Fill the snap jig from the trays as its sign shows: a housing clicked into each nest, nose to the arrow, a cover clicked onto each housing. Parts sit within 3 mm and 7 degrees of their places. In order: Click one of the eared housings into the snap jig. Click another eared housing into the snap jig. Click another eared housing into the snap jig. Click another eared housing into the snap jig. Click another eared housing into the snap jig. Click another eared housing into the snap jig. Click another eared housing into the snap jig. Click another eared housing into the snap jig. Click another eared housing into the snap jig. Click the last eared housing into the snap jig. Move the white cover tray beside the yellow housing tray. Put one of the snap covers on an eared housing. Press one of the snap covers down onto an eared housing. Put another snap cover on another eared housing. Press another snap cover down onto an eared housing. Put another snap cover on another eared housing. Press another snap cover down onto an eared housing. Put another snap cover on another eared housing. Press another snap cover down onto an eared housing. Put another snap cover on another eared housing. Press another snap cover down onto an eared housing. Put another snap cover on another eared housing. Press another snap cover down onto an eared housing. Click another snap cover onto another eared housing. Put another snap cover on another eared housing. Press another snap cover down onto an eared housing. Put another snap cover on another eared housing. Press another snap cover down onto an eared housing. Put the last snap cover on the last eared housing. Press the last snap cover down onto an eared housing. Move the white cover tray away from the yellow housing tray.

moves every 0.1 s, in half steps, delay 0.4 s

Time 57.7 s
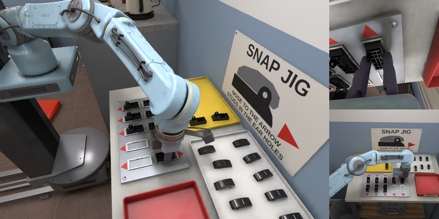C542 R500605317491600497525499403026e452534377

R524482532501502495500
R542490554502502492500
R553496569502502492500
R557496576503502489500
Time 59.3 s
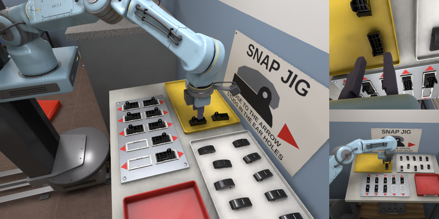C542 R526598350508600502522500402031e458527397

R503534501
R503534501499498498500
R502526499
R501516502500500500469
R501508502
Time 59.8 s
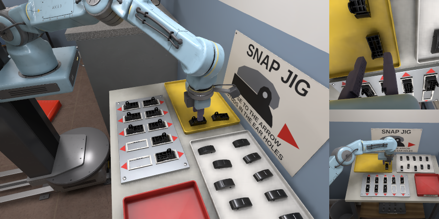C542 R526601350508600502522500402031e459529396

R499502503
R499500503
hold
hold
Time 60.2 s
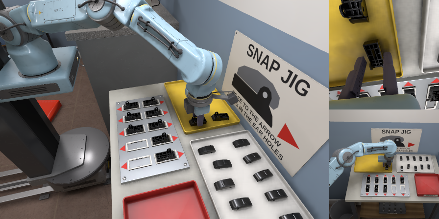C542 R526606350508600501522500403029e459532396

hold
R492474495
R480450491
R452448478
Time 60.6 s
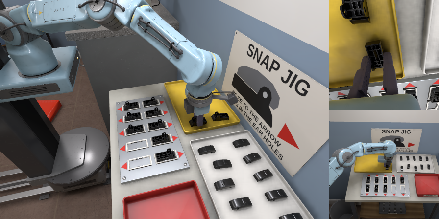C542 R526607351508600501522500402021e460532397

R427468464500498500500
R409484454
R404496453
R404502453
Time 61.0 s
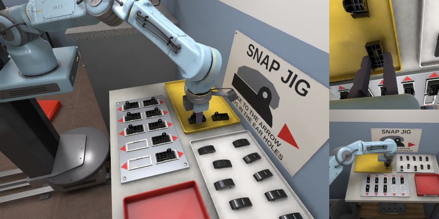C542 R524601349508600501522500402021e459527397

R404500453501498502500
R403502451
R409506454
R429520463
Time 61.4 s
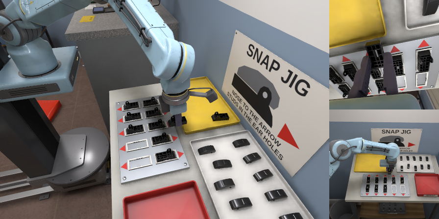C542 R506597341509600502523500403021e453512396

R453530477
R477522488
hold
R500500500
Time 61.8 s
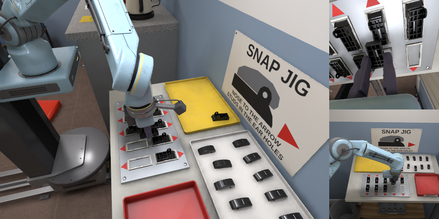C542 R486598330508600502524500403021e446504390

hold
R500502500
R500508500
R500518500498500501500
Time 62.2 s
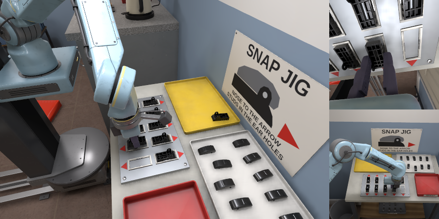C542 R479602327508600502524500403021e445504386

R500522500
R499522503
R498522501
R498528501
R498528501
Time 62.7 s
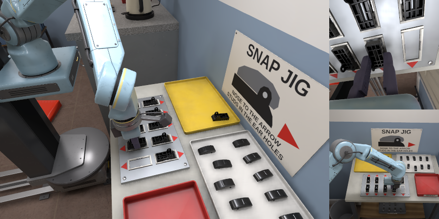C542 R479604327508600502524500403021e446506386

R498526501
R500512500
R500498500
R500496500
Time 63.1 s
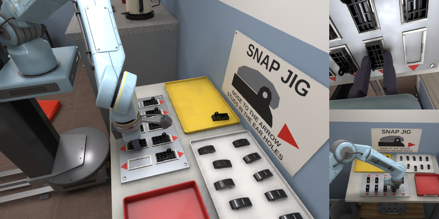C542 R480605327508600502524500403021e446506385

hold
hold
R500498500500500500510
hold
